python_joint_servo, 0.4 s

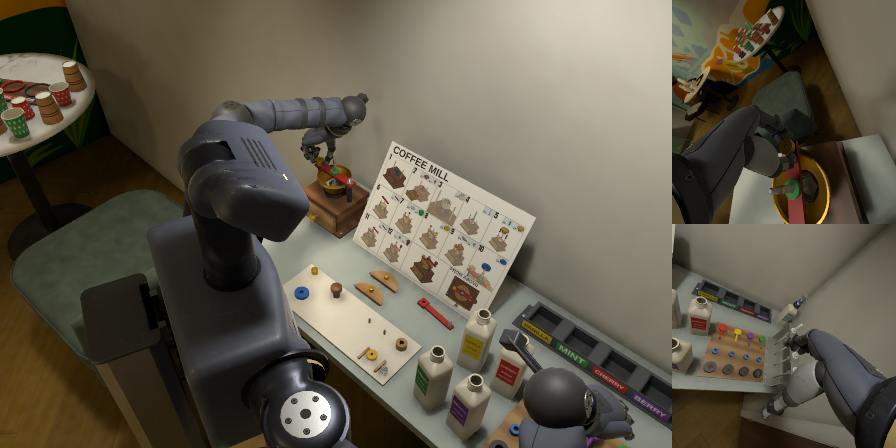R joints 91 85 -73 131 -105 78 -133, 441 -329 1140, 0 0 -100, 100 0 0, 96, tips 15 -12 123, 21 106 124, 4 106 125, -13 107 122, -28 104 102. L joints 75 72 -86 74 61 -103 130, 440 634 967, 0 0 -100, 62 -78 0, 22, tips 15 -28 124, 24 -65 126, 6 -66 125, -10 -40 66, -21 -39 60. Torso joints 751. Base. Camera -23 -544 1939, 28 66 -70, 91 -41 -1
right.servo_j([1.587, 1.482, -1.269, 2.282, -1.827, 1.362, -2.322])
right.gripper.move(0.096)
right.move_thumb(0.015, -0.012, 0.123)
right.move_index(0.021, 0.106, 0.124)
right.move_middle(0.004, 0.106, 0.125)
right.move_ring(-0.013, 0.107, 0.122)
right.move_little(-0.028, 0.104, 0.102)
left.servo_j([1.314, 1.257, -1.500, 1.287, 1.056, -1.804, 2.263])
left.gripper.move(0.022)
left.move_thumb(0.015, -0.028, 0.124)
left.move_index(0.024, -0.065, 0.126)
left.move_middle(0.006, -0.066, 0.125)
left.move_ring(-0.010, -0.040, 0.066)
left.move_little(-0.021, -0.039, 0.060)
torso.move(0.751)
base.move(0.000, 0.000, 0.000)

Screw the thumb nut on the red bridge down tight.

right.servo_j([1.588, 1.482, -1.268, 2.284, -1.826, 1.362, -2.321])
left.servo_j([1.276, 1.437, -1.507, 1.568, 0.908, -1.519, 1.883])
left.gripper.move(0.005)
left.move_thumb(0.016, -0.037, 0.122)
left.move_index(0.023, -0.061, 0.124)
left.move_middle(0.006, -0.062, 0.123)
left.move_ring(-0.010, -0.040, 0.063)
left.move_little(-0.020, -0.039, 0.056)
